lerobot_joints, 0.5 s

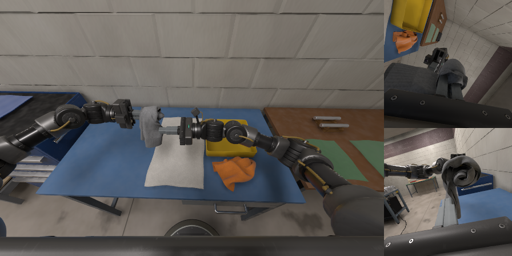R joints 55 23 -72 106 -16 8 -120, 465 117 1129, 1 100 0, 100 0 -1, 0. L joints 58 57 -62 103 -25 45 165, 509 168 1169, -3 -100 -4, 20 -5 98, 4. Torso joints 821. Base. Head 0 48. Camera 129 -2 1515, 67 0 -74, 0 -100 0
{"right_j1.pos": 54.7, "right_j2.pos": 23.3, "right_j3.pos": -72.0, "right_j4.pos": 106.3, "right_j5.pos": -16.3, "right_j6.pos": 7.6, "right_j7.pos": -119.6, "right_grip.pos": 0, "left_j1.pos": 58.1, "left_j2.pos": 57.0, "left_j3.pos": -62.1, "left_j4.pos": 103.1, "left_j5.pos": -25.1, "left_j6.pos": 45.4, "left_j7.pos": 165.3, "left_grip.pos": 4, "t1.pos": 821.0, "forward.pos": 0.0, "left.pos": 0.0, "turn_left.pos": 0.0, "pan.pos": -0.1, "tilt.pos": 48.0}

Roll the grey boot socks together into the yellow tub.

{"right_j1.pos": 54.7, "right_j2.pos": 23.4, "right_j3.pos": -72.0, "right_j4.pos": 106.1, "right_j5.pos": -16.3, "right_j6.pos": 8.0, "right_j7.pos": -119.6, "right_grip.pos": 0, "left_j1.pos": 58.1, "left_j2.pos": 57.0, "left_j3.pos": -62.1, "left_j4.pos": 103.0, "left_j5.pos": -25.1, "left_j6.pos": 45.4, "left_j7.pos": 165.3, "left_grip.pos": 2, "t1.pos": 821.0, "forward.pos": 0.0, "left.pos": 0.0, "turn_left.pos": 0.0, "pan.pos": -0.1, "tilt.pos": 48.0}
